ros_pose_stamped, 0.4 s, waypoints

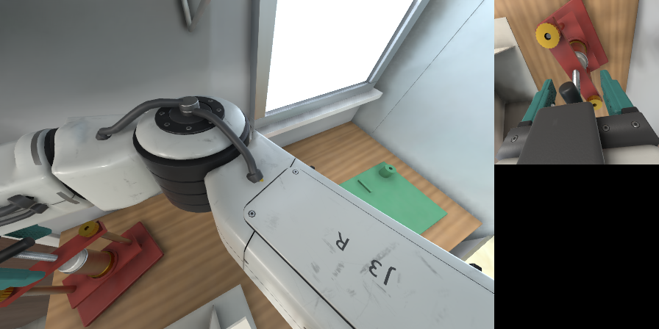R 594 566 250, 0 0 -100, 93 38 0, 70. Base. Head -6 54. Camera 515 188 585, 58 -6 -81, -10 -99 0
pose: {position: {x: 0.5940, y: 0.5660, z: 0.2501}, orientation: {x: -0.558, y: -0.830, z: 0.001, w: 0.001}}
gripper: {position: 0.0701}
base: {forward: 0.0000, left: 0.0000, turn_left: 0.000}
head: {pan: -0.101, tilt: 0.949}

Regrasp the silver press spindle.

pose: {position: {x: 0.5939, y: 0.5662, z: 0.2494}, orientation: {x: -0.135, y: -0.991, z: 0.002, w: 0.000}}
base: {forward: 0.0002, left: -0.0001, turn_left: 0.000}
